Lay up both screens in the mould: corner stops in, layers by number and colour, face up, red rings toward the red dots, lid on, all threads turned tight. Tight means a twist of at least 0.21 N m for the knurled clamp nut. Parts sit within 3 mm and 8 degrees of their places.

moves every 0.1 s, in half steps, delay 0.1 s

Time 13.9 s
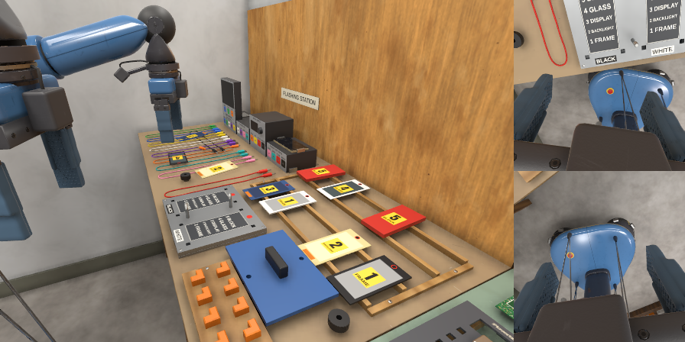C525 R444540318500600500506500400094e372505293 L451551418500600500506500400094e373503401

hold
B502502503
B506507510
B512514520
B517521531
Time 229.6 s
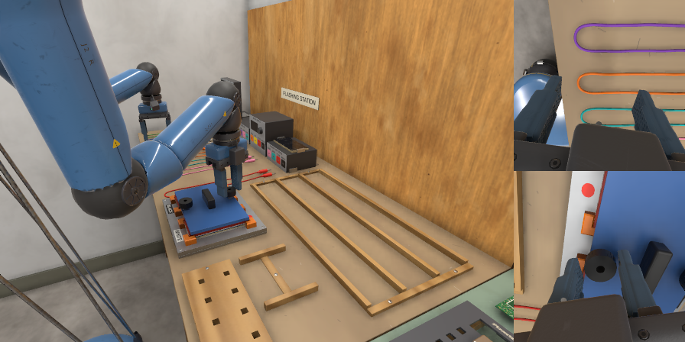C525 R483588414500600500432500427039e449546344 L408584511500600500597500523076e375534438

R498502499500382500500
R498500499500382500500
R500500500500382500500
R500502500500382500500
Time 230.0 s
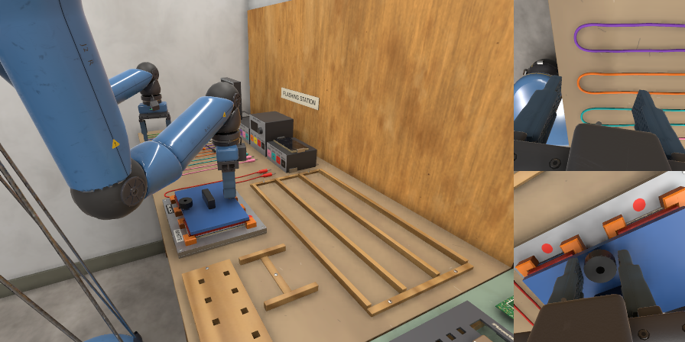C525 R483588414500600500526500404039e449546343 L408584511500600500597500523076e375534438

R500502500500382500500
R500502500500382500500
R500502500500384500500
R500500500500384500500
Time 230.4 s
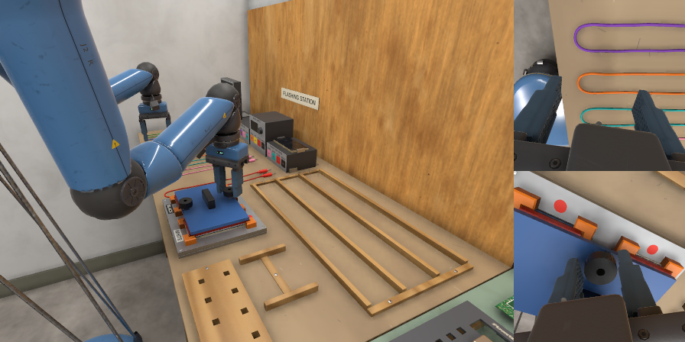C525 R483589414500600500592500461039e449546343 L408584511500600500597500523076e375534438

R501500498500382500500
R500502500500382500500
R500502500500382500500
R500500500500382500500
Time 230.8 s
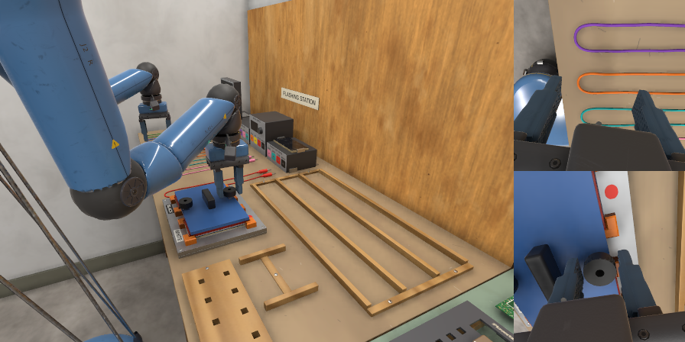C525 R483590414500600500588500547039e449546343 L408584511500600500597500523076e375534438

R500500500500382500500
R500502500501382498500
R500502500501384498500
R500500500500384500500
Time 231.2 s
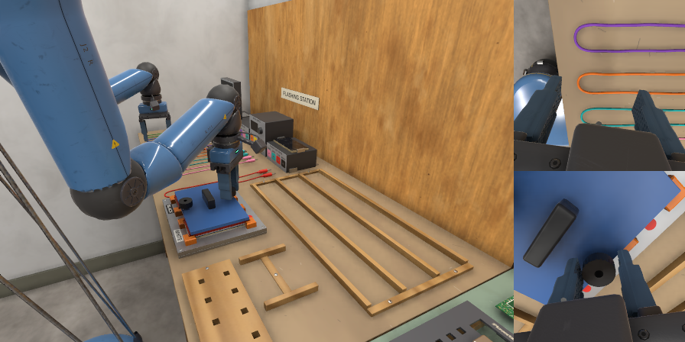C525 R483590414500600500518500598039e449546343 L408584511500600500597500523076e375534438

R500500500500390500500
R501500498500432500500
R499500497500476500500
hold
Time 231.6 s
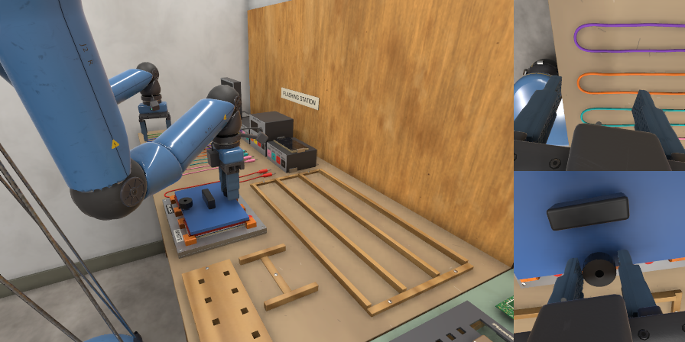C525 R483590414500600500456500590039e449546343 L408584511500600500597500523076e375534438

R500500500
R500500500500502500480
hold
hold
hold
